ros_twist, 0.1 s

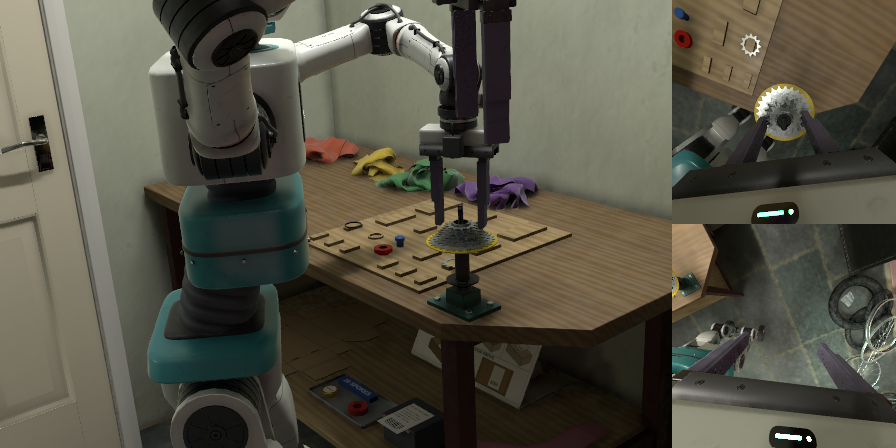R 333 -425 460, 0 0 -100, 0 -100 0, 128. L 410 92 170, -1 0 -100, 88 -47 -1, 66. Base. Camera 136 -1299 650, 4 95 -32, 99 -6 -8

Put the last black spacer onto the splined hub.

right_twist: {linear: {x: 0.000, y: 0.000, z: 0.000}, angular: {x: 0.00, y: 0.00, z: 0.00}}
right_gripper: {position: 0.128}
left_twist: {linear: {x: -0.004, y: 0.015, z: 0.135}, angular: {x: 0.00, y: 0.00, z: 0.00}}
left_gripper: {position: 0.066}
cmd_vel: {linear: {x: 0.000, y: 0.000}, angular: {z: 0.00}}
